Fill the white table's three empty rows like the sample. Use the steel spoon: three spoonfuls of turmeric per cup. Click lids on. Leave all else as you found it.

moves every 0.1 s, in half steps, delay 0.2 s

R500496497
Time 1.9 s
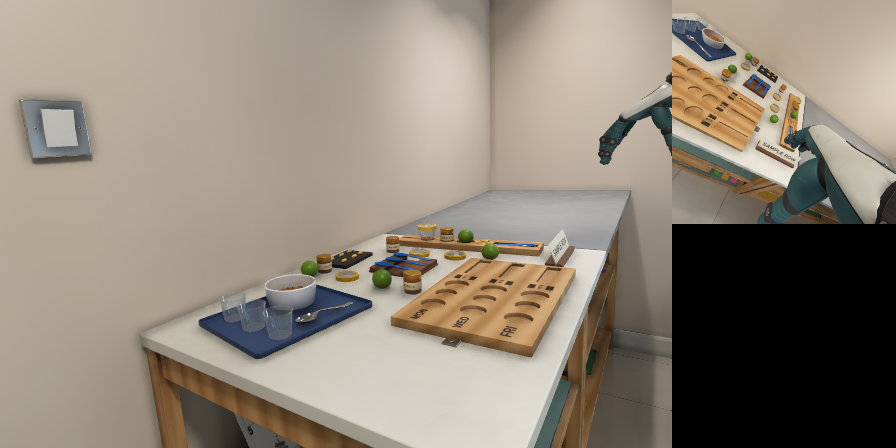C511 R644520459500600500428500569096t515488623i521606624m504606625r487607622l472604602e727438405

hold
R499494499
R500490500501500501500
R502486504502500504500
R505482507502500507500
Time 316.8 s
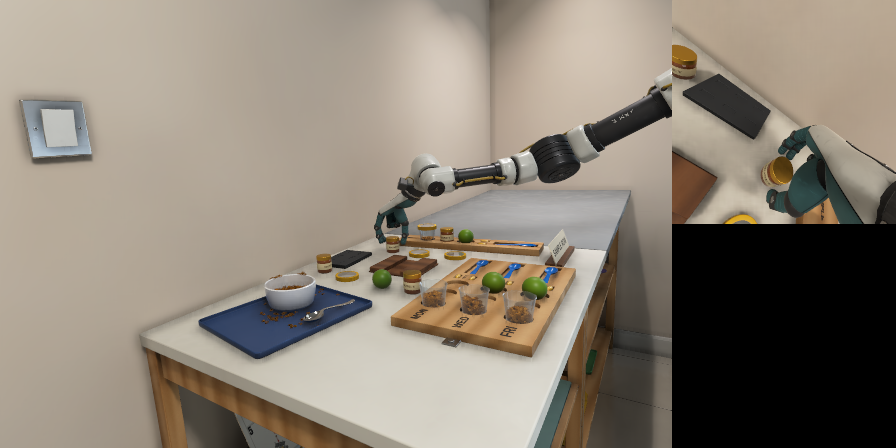C511 R532572546500600500420500560052t515514624i524580626m506581625r490540566l478539560e632521515

Rt500512500i500487500m500488500
Rt500510500i500493499m500495500
Rt500498500i500498499m500495500
Rt501506498i499494498m500496498r500500499l501501499
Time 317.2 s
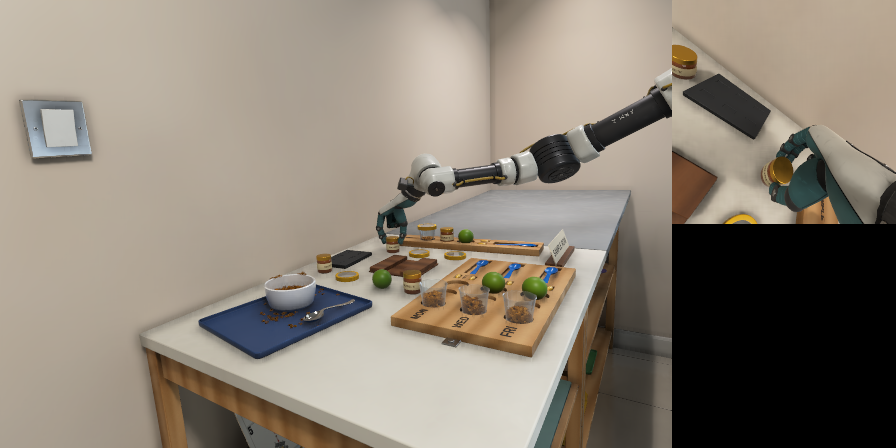C511 R532572546500600500420500560031t515523625i524569626m506570626r490540566l478539560e632521515

Rt502515496i499489498m500493497r500500497l501500497
Rt502523493i499488497m500492496
R506490497t502521494r500500497l501500497
R505466494t502521494i498488497m500492497r500500497l501500497
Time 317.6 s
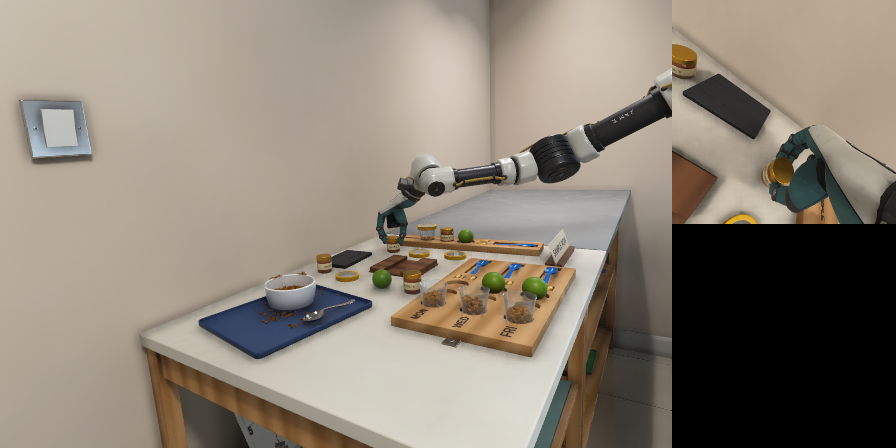C511 R532572546500600500420500560029t515524624i524567625m506567625r490540564l479539558e632521515

R507436487500498500500
R513416463500496500500i498487497r500500497l500500498
R520414437500492500500r500500497l500500498
R526432413500488500500
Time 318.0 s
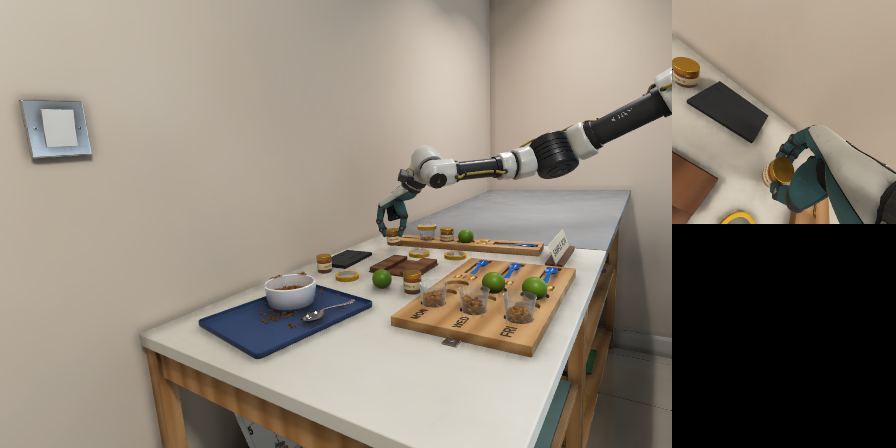C511 R532565544500600500420500560028t515525624i524568626m506567624r490540561l479539555e634518518

R530450397499486499500r500501498l500501498
R533472388499486499500
R531482387499486499500
R530492386499484499500t503520494r499501499l500501499
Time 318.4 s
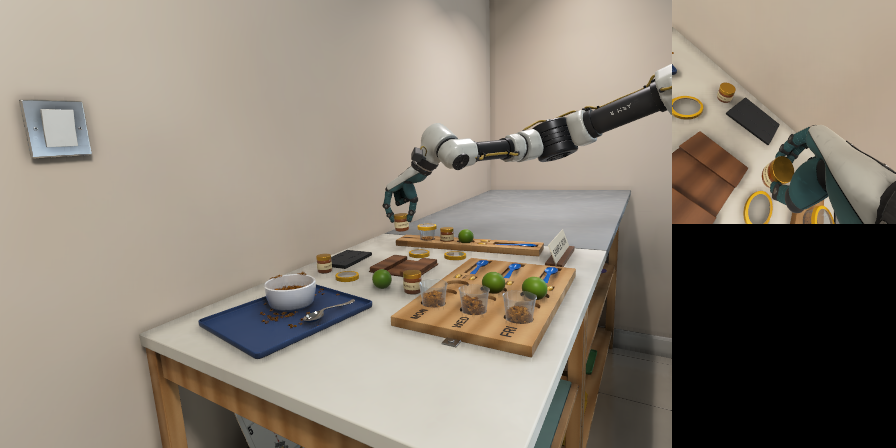C511 R537553527500600501415500553027t514525624i524567626m506567624r490540558l479540552e639509529

R530496386499484499500
R528496384499484499500
R528496387500484500500t503520495r500501499l500501499
R528496387500484500500
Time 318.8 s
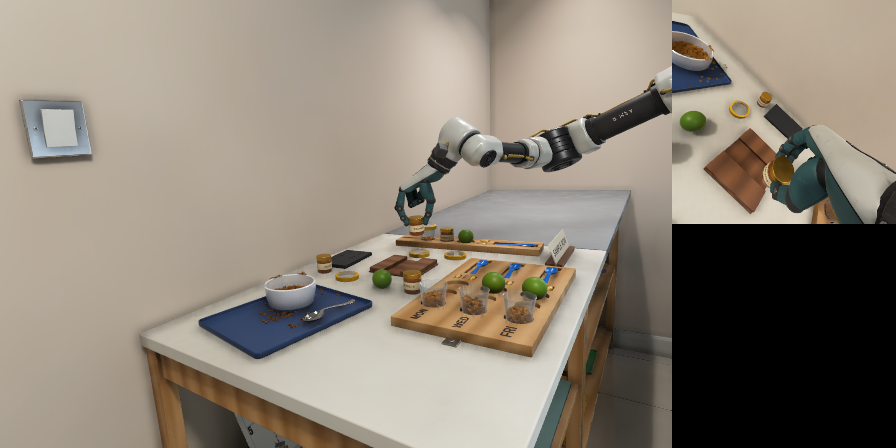C511 R543552503500600501410500544027t515525624i524567626m506567624r490541557l478541551e639516526

R531498387500486500500
R528498387500486500500r500502499
R528498387500484500500
R528498387500484500500
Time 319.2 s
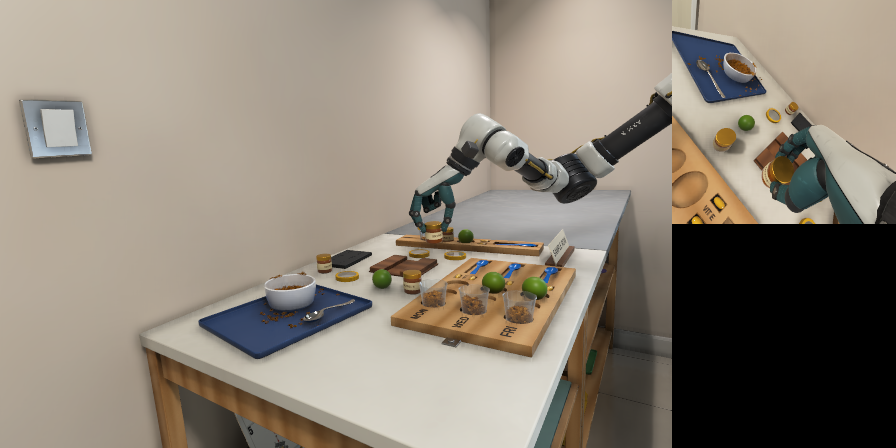C511 R548552480500600500406500534027t515525624i524567626m506567624r490542556l478542551e638533509

R530500388500484500500
R531504387500486500500
R530512388500486500500
R529528393500486500500
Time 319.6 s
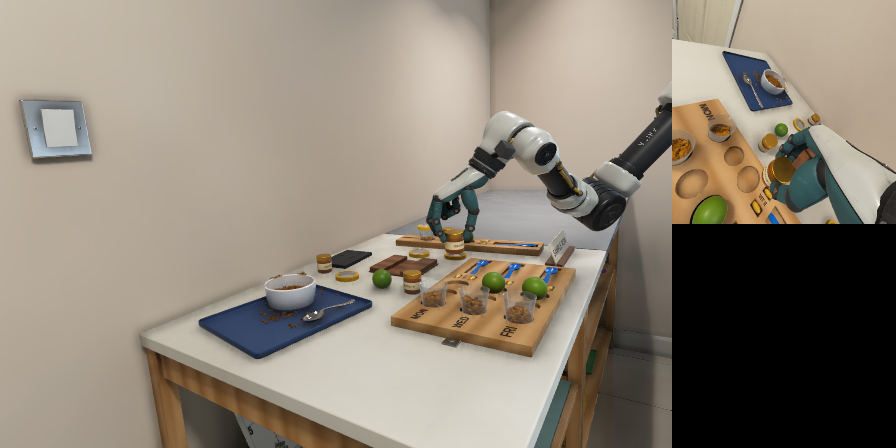C511 R553552457500600501403500523027t515525624i524567626m506567624r490543555l478542550e638545484

R525544406500486500500
R520554434
R511552464499496501500
R507534487499498501500
